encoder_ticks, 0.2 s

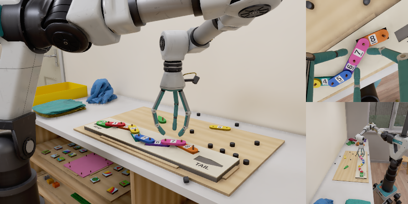R joints 47 104 -62 127 -91 71 31, 283 -410 78, -1 1 -100, -100 10 1, 50, tips 0 -31 200, 28 16 200, -27 16 200. Torso joints 341. Base. Camera -555 -499 409, 95 17 -26, 17 -98 -2
2586,3235,1343,3492,1010,2859,2402,50,0,-31,200,28,16,200,-27,16,200,341,0,0,2048

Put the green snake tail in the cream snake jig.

2595,3140,1395,3438,998,2935,2649,29,0,-18,200,17,10,200,-16,9,200,341,0,0,2048
